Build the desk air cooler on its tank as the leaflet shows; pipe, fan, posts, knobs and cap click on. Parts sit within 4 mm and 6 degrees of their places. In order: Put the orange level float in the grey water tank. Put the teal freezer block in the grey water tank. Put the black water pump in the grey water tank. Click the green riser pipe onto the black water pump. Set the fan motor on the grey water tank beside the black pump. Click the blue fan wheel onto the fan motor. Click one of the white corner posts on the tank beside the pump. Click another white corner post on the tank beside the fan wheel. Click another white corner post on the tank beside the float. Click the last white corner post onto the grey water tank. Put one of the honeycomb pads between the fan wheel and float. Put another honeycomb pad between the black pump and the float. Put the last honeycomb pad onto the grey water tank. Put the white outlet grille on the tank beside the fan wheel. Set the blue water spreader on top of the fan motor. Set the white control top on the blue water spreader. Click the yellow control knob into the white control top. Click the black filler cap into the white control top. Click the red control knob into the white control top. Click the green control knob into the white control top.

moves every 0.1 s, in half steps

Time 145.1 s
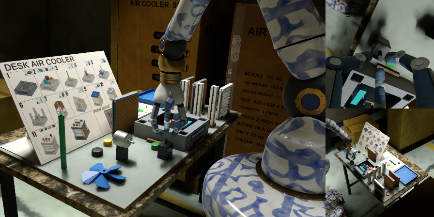C519 R509588449500600501414500551026t500477646i517510646m482510646e539463404

R500522500498502499500t500504501i497498501m503498501
R500524500
R500522500500500500500t500505500i495497500m504497500
R500516500t500506500i495497500m505497500
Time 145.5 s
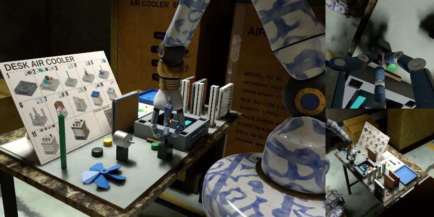C519 R509593449500600500414500551019t500481647i514508647m485509647e537465407

R500510500t500506500i495497500m505497500
R500504500t500506500i495497500m505497500
Rt500506500i495497500m505497500
R500500500t500506500i494497500m505497500
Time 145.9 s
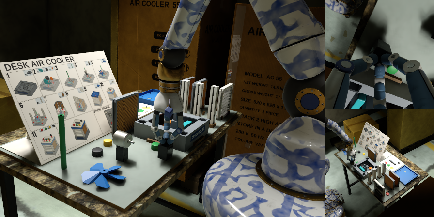C519 R509594449500600500414500551006t500488647i509505648m490506647e536466407

Rt500504498i494497497m506497497
Rt500512493i484491489m516491490
Rt500519487i476486480m524486481
Rt500521486i474485478m526485478
